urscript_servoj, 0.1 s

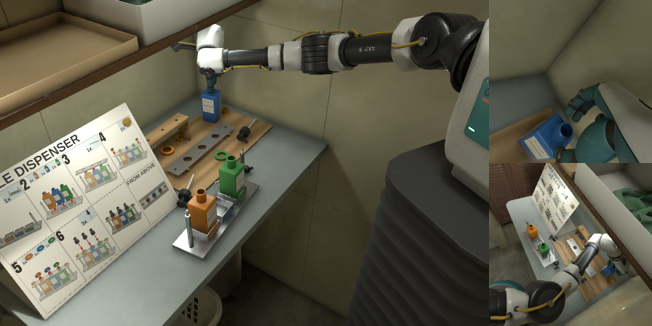R joints 11 64 50 25 -78 86, 239 -824 141, 0 0 -100, -42 -91 0, 43, tips 15 18 124, 23 76 125, 6 76 125, -10 40 66, -22 39 59. Torso joints 449. Base. Camera 655 328 808, -33 -70 -63, -91 42 0
servoj([0.1997, 1.1148, 0.8686, 0.4350, -1.3550, 1.4961])
rq_move(141)
set_thumb([0.015, 0.018, 0.124])
set_index([0.023, 0.076, 0.125])
set_middle([0.006, 0.076, 0.125])
set_ring([-0.010, 0.040, 0.066])
set_little([-0.022, 0.039, 0.059])
set_torso([0.449])
set_base([0.000, 0.000, 0.0000])

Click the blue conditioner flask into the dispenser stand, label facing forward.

servoj([0.2274, 1.0899, 0.8310, 0.4037, -1.3330, 1.4835])
